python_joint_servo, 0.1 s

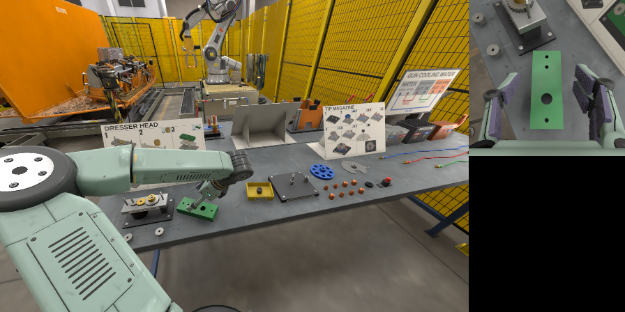R joints -47 117 91 131 96 103 -139, 646 11 80, 34 55 -76, 85 -53 0, 80. Torso joints 607. Base. Camera 241 -23 534, 79 -22 -57, -26 -96 0
arm.servo_j([-0.825, 2.039, 1.589, 2.285, 1.676, 1.793, -2.434])
arm.gripper.move(0.080)
torso.move(0.607)
base.move(0.000, 0.000, 0.000)

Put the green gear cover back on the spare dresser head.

arm.servo_j([-0.823, 2.033, 1.599, 2.286, 1.683, 1.789, -2.438])
